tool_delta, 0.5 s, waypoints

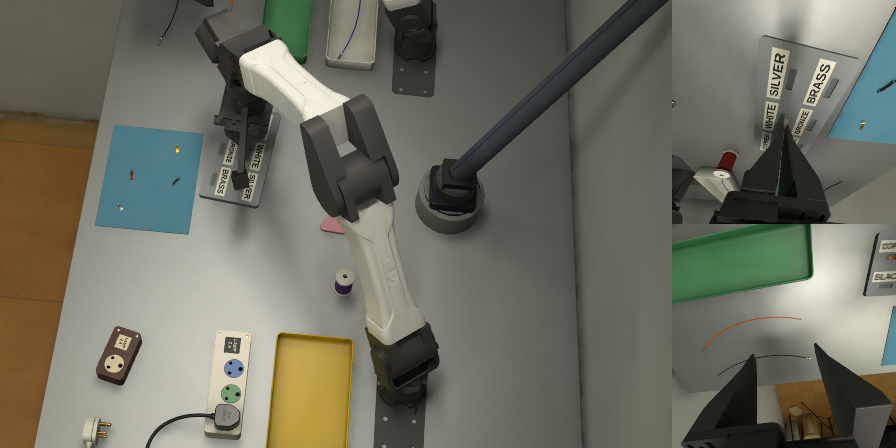R -89 1376 1168, 6 100 1, -2 1 -100, 75. L -26 1459 920, 5 97 24, -98 0 18, 3. Camera 1491, 7 88 48, 100 -8 0

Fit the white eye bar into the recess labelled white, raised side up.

R500500500 L500493511500500501498
